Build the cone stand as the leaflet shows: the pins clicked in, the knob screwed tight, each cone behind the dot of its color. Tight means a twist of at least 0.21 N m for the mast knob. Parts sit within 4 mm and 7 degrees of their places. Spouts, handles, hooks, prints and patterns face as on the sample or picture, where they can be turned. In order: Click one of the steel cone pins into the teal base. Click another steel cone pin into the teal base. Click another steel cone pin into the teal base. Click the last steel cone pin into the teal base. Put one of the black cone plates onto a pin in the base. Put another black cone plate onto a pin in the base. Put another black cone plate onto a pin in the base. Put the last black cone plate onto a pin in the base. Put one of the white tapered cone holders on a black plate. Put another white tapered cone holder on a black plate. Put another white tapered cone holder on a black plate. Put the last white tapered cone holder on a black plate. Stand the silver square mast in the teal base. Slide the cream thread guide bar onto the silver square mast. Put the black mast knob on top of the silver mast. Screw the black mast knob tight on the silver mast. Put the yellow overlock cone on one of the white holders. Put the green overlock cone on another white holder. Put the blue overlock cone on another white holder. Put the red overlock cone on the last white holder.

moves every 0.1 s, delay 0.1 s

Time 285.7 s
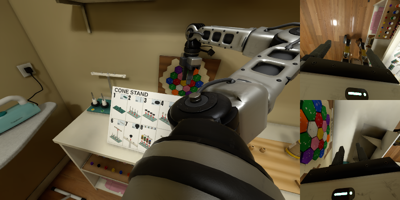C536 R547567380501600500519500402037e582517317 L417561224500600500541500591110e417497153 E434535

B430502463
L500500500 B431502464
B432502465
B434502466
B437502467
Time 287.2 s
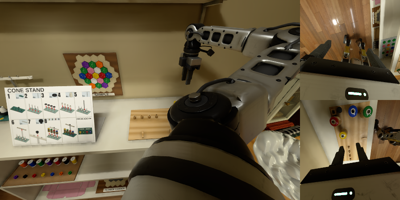C535 R546567380500600500520500402037e581517318 L417561224500600500541500591110e416498153 E434535

hold
hold
hold
hold
hold
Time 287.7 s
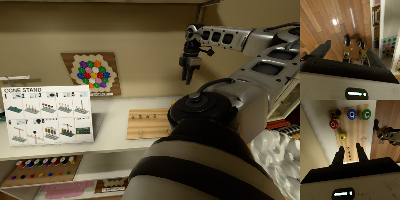C535 R546567380501600500520500402037e582517318 L417561224500600500541500591110e417498153 E434535

hold
hold
R502502501500497500500
R504505502500492500500
R506509504500488500500
R507512505500484500500
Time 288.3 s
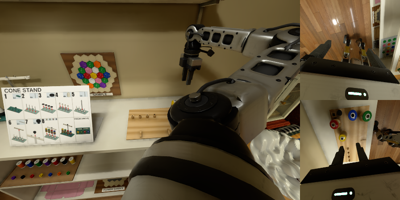C535 R547569381501600500527500404037e582518318 L417561224500600500541500591110e417498153 E434535

R508513505500482500500
R509513505500482500500
R509513505500482500500
R509513506500482500500
R509513506500482500500e501509502
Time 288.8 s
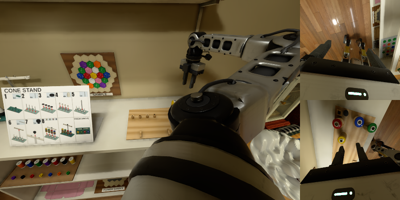C535 R552576383500600500555500417037e582520318 L417561224500600500541500591110e417498153 E434535

R509513505500481500500
R509512505500481500500
R509512505500482500500
R509513505500482500500
R509513506500481500500
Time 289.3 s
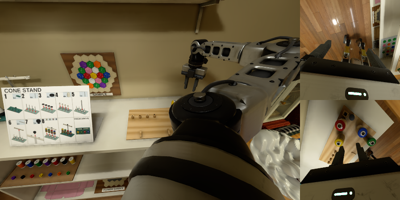C535 R557583387500600500583500444037e583524319 L417561224500600500541500591110e417498153 E434535

R509513506500481500500
R509513505500482500500
R509513505501482500500e500509503
R508513506501482500500
R508513505500481500500
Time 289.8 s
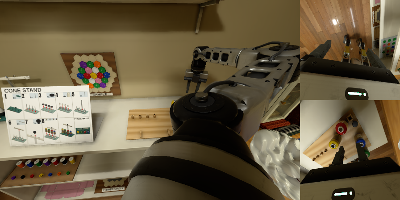C535 R562591390500600500597500477037e582527321 L417561224500600500541500591110e417498153 E434535

R509513505500481500500
R509512505500482500500
R509512505500482500500
R509513506500481500500
R509513506500481499500
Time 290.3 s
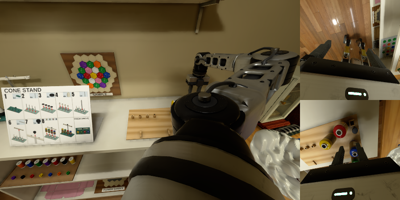C535 R567598393499600500599501513037e581530323 L417561224500600500541500591110e417498153 E434535

R509513506500482499500
R509515505500482500500e497509505
R509521505500482500500e497514505
R508528505500482500500
R506536504500486500500
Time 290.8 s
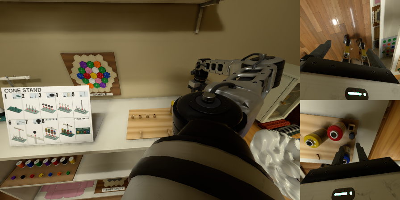C535 R572608396500600500589500546037e578536327 L417561224500600500541500591110e417498153 E434535

R505539503500491500500
R502531502501495500500
R501520501
R501509499
hold
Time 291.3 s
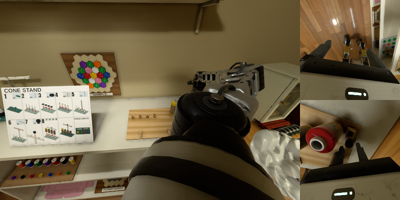C535 R574624397500600500582500557037e575541330 L417561224500600500541500591110e417498153 E434535

R500500500
hold
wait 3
R499500500
hold
hold
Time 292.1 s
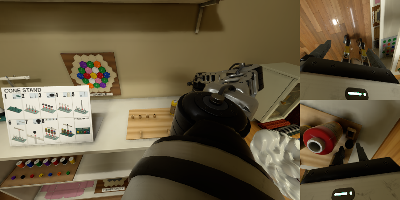C535 R573624397500600500582500557037e575541330 L417561224500600500541500591110e417498153 E434535

hold
R499505499
R498510499
R498512499
R499512499
R500510500
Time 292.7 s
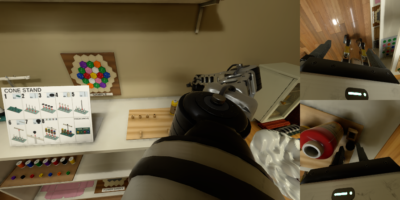C535 R573628396500600500582500557037e574542331 L417561224500600500541500591110e417498153 E434535

R500507500
R500504500
hold
hold
R500500500500500500463
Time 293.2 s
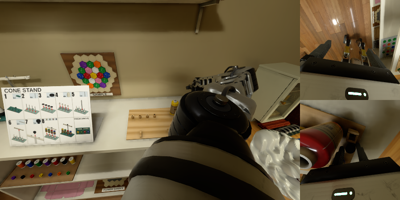C535 R573631396500600500582500557037e573543332 L417561224500600500541500591110e417498153 E434535

hold
hold
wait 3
R500491500
R500481500e507495494
R501470499
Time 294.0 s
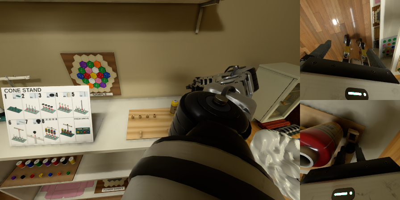C536 R573628396500600500582500557028e574542331 L417561224500600500541500591110e417497152 E434535

R500460500
R497454500499499500500
R492453500499497500500
R484455499500495500500e505486494
R476458499500493500500e503490495
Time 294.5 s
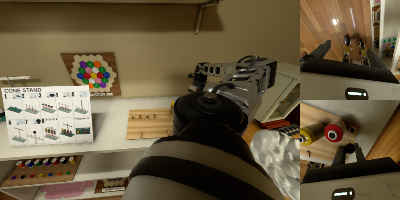C535 R570605396500600500580500559028e579533326 L417561224500600500541500591110e417498153 E434535

R470463499500490500500e499492501
R465467499499489500500e496492503
R462470499499488501500e493495508
R461472499500488501500
R461473499500488500500
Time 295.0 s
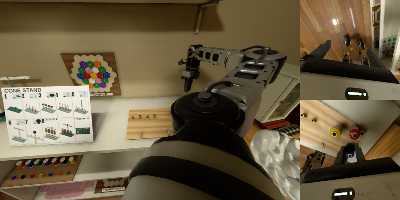C535 R552586396500600500567500574028e577529328 L417561224500600500541500591110e417498153 E434535

R461472499500488500500
R461472500500488500500
R462473499499488500500
R466476499499489500500
R471479500500490500500e484505513
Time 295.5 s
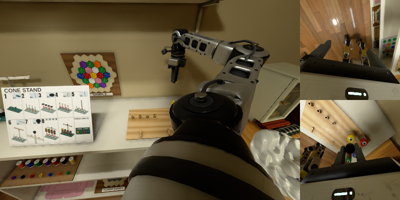C535 R531570395500600500548500588028e568528336 L417561224500600500541500591110e417497153 E434535

R478485500500493501500e486506512
R486490500500496500500
R494495500500498500500
hold
hold
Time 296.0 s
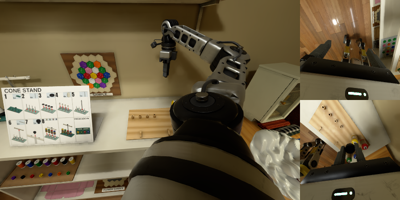C535 R522564395500600500539500592028e564530340 L417561224500600500541500591110e417498153 E434535

hold
B504500502
B511500506
B519500511
B527500515
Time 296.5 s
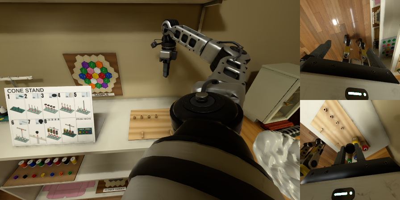C535 R522564395500600500539500592028e565530339 L417561224500600500541500591110e417498153 E434535

B534501519
B540501523
R498500500 B546501526
B552501529
B557502532
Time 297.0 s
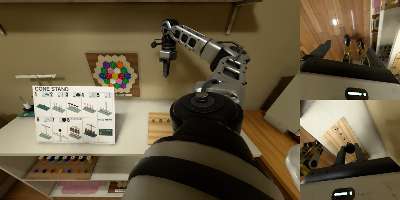C535 R522564395500600500539500592028e563530340 L417561224500600500541500591110e417498153 E434535

B561502534
B564502536
R499500500 B567502538
B568503539
L499500499 B569503539
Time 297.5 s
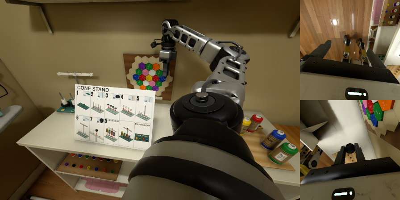C536 R522564395500600500539500592028e569530337 L417561224500600500541500591110e419498152 E434535

B569503539
B568502539
B566502538
B564502536
B561502534
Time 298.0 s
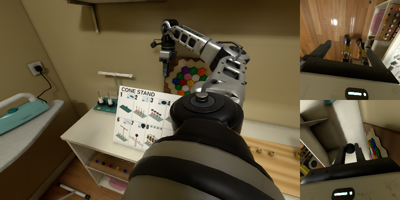C536 R522564395500600500539500592028e563530340 L417561224500600500541500591110e417498152 E434535

B556502532
L501500500 B551502529
B545501526
B539500522
B533500518
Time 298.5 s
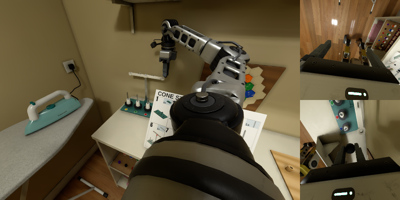C535 R522564395500600500540500592028e564530340 L418561224500600500541500591110e418498152 E434535

R502500499 B526501514
B518501511
R502499499 B510500506
hold
hold
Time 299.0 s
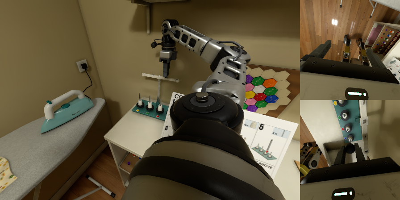C536 R523564395500600500539500592028e564530340 L417561224500600500541500591110e417498152 E434535

hold
hold
hold
L500500501
hold
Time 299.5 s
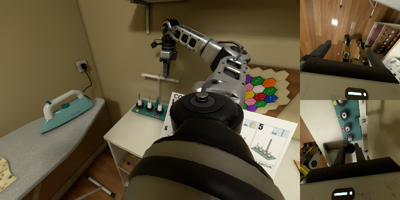C535 R523564395500600500540500592028e564530340 L417561224500600500541500591110e417498152 E434535

hold
R497501506
R494501514
R490501522
R488502528
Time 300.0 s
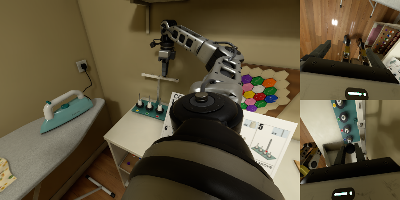C535 R520564401500600499540501592028e558531344 L417561224500600500541500591110e417498153 E434535

R488503529
R489503527
R491502520
R494501513
R498500507
